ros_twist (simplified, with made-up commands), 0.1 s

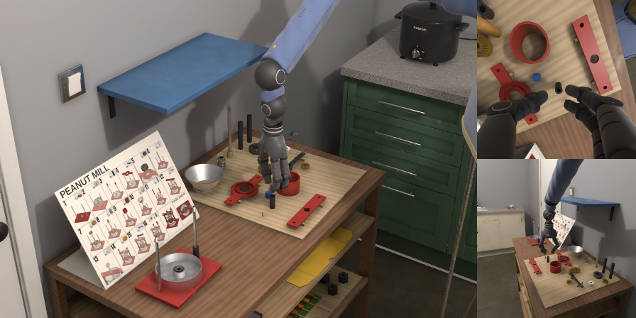R 653 -385 900, 1 0 -100, -49 87 0, 30, tips 0 -27 177, 15 25 178, -15 25 178. Base. Camera 677 1563 2129, 4 -86 -51, -100 -3 -1

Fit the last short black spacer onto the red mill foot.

twist: {linear: {x: -0.002, y: 0.001, z: -0.075}, angular: {x: 0.00, y: 0.00, z: 0.00}}
gripper: {position: 0.030}
thumb: {thumb_x: 0.000, thumb_y: 0.000, thumb_z: 0.000}
index: {index_x: 0.000, index_y: 0.000, index_z: 0.000}
middle: {middle_x: 0.000, middle_y: 0.000, middle_z: 0.000}
cmd_vel: {linear: {x: 0.000, y: 0.000}, angular: {z: 0.00}}
